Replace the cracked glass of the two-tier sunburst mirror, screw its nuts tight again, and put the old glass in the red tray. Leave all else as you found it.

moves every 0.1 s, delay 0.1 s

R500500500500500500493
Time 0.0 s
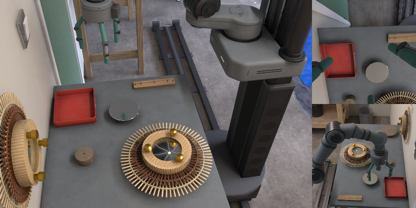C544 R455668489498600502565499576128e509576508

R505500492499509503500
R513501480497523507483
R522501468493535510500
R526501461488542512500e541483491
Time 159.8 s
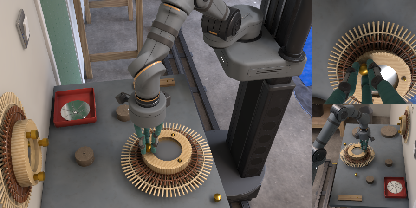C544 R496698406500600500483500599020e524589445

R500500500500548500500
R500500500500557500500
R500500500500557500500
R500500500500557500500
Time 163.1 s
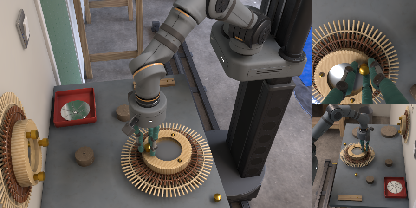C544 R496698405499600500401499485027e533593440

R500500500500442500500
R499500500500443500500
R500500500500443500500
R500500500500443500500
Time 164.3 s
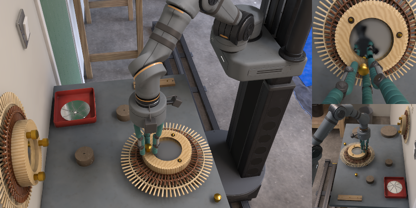C544 R496698405500600500596500472027e528589442

R501500500500442499500
R500500500501443500500
R499500500500443500500
R500500500500443500500
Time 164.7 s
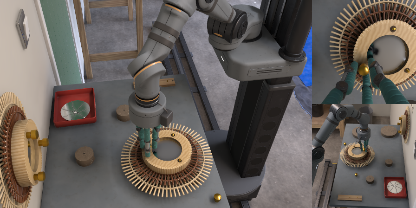C544 R496698406500600500584500555027e526589443

R500500500500443500500
R500500500500442500500
R500500500500445500487
R500500500500465500500
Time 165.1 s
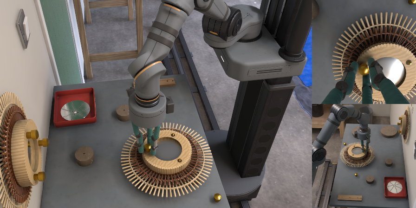C544 R496698406500600500514500599027e524589445

hold
hold
hold
R500500500500500500491
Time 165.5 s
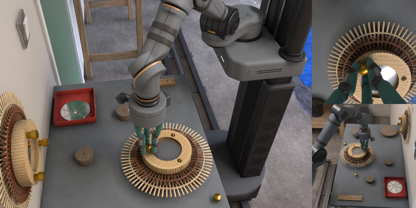C544 R496698406500600500483500598020e523589445

hold
hold
R500500500500524500500e504500496
R500500500500548500500
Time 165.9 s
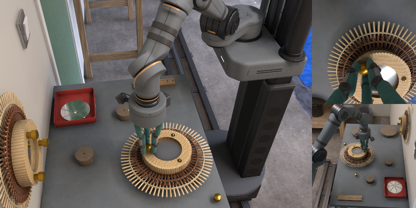C544 R496698406500600500483500598020e523589445

R500500500500557500500
R500500500500558500500
R500500500500558500500
R500500500500558500500
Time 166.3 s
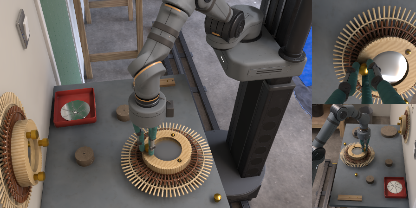C544 R496698406500600500557500582020e525589444

R500500500500558500500
R500500500500558500500
R500500500499558500500
R500500500499558500500
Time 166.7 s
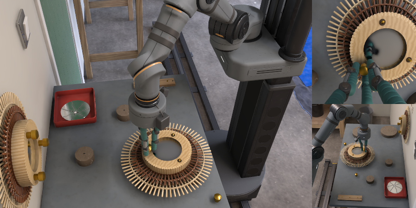C544 R496698406500600500600500510020e526589442

R500500500500557500500
R500500500500558500500e507503497
R500500500500558500500
R500500500500558500500
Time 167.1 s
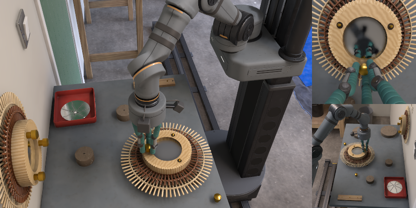C544 R496698406500600500572500431020e528590441

R500500500499558500500
R500500500500557500500
R500500500500557500500
R500500500500558500500
